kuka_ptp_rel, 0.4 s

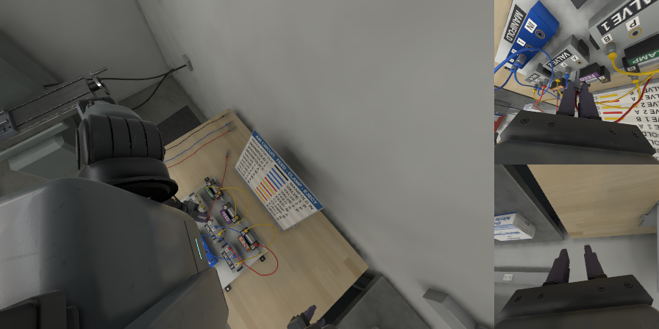R joints -49 22 -5 130 7 -38 4, 299 -276 216, 68 1 -73, -18 97 -16, 31. L joints -40 56 -69 117 43 -14 10, 30 182 129, 47 -34 -82, 58 82 -1, 12. Torso joints 737. Base. Head 68 69. Camera 181 52 964, 14 34 -93, 93 -37 0

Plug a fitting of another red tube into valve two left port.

L: PTP_REL {A1 0.81, A2 -0.92, A3 0.30, A4 -1.07, A5 -0.94, A6 -0.30, A7 0.43}
L: GRIP(0.0)
